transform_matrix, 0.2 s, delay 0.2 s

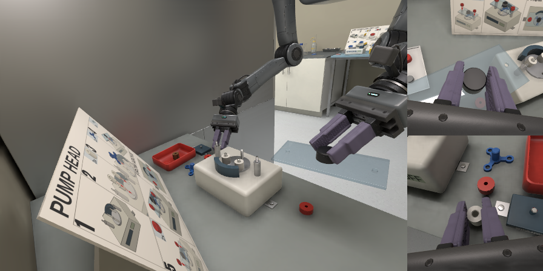R 520 -164 850, 74 33 -59, 41 -91 0, 21. L 606 213 1003, 73 -38 -57, -47 -88 0, 33. Base. Camera 963 338 1199, -55 -73 -41, -76 64 -12
right matrix: 0.535 0.414 0.736 0.520 0.244 -0.910 0.335 -0.164 0.809 0.001 -0.588 0.850; gripper: 0.021
left matrix: 0.502 -0.470 0.726 0.606 -0.272 -0.883 -0.383 0.213 0.821 -0.005 -0.571 1.003; gripper: 0.033
base: 0.000 0.000 0.000

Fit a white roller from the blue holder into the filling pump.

right matrix: 0.514 0.484 0.708 0.535 0.286 -0.875 0.391 -0.128 0.809 0.001 -0.588 0.907; gripper: 0.014
left matrix: 0.502 -0.470 0.726 0.606 -0.271 -0.883 -0.383 0.213 0.821 -0.005 -0.571 1.003; gripper: 0.024
